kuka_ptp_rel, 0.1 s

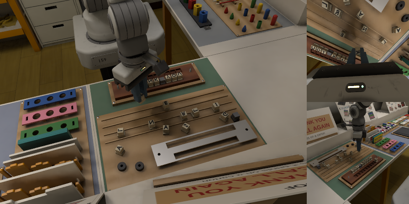R joints -6 17 123 0 40 -29, 481 43 875, 1 0 -100, 57 -82 0, 14. Torso joints 415. Camera 922 -12 1349, -64 13 -75, 27 96 -6

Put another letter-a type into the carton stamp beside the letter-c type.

PTP_REL {A1 -0.33, A2 -2.35, A3 3.70, A4 0.14, A5 -1.42, A6 -10.13}
GRIP(0.0)
